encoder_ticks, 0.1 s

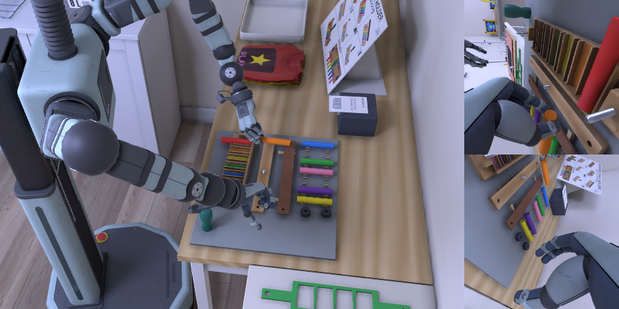R joints 156 47 -10 125 -7 7 -112, 482 -310 937, 46 -27 -85, 50 87 0, 51, tips 13 8 105, 20 71 105, 5 71 105, -8 34 56. L joints 117 4 6 102 -38 5 -115, 518 38 848, 57 -14 -81, 24 97 0, 5, tips 13 -27 104, 14 -51 106, 5 -38 52, -8 -36 47. Torso joints 712. Base. Camera 379 -1062 1908, 4 70 -71, 100 -9 -4
3820,2578,1936,3468,1973,2131,777,51,13,8,105,20,71,105,5,71,105,-8,34,56,3381,2096,2118,3207,1615,2109,739,5,13,-27,104,14,-51,106,5,-38,52,-8,-36,47,712,0,0,2048

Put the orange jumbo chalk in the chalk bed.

3820,2578,1936,3468,1972,2131,776,51,13,8,105,19,72,105,5,71,106,-8,34,55,3418,2110,2093,3365,1582,2191,641,0,17,-54,92,18,-24,92,5,-38,52,-8,-36,47,712,0,0,2048
